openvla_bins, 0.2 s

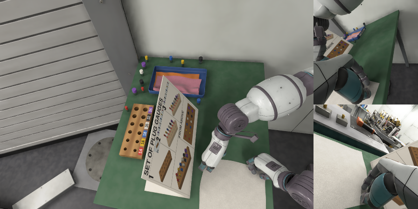R 231 249 899, 9 50 86, -66 68 -33, 8, tips 21 44 153, 30 72 155, 6 72 155. L 419 275 855, 10 54 84, 51 69 -51, 8, tips 21 -44 153, 30 -72 154, 6 -72 155. Base. Camera 945, -14 -52 -84

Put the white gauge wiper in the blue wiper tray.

128 129 129 128 128 128 19 128 128 128 128 128 128 128 128 128 128 129 129 128 128 128 17 128 128 128 128 128 128 128 128 128 128 128 128
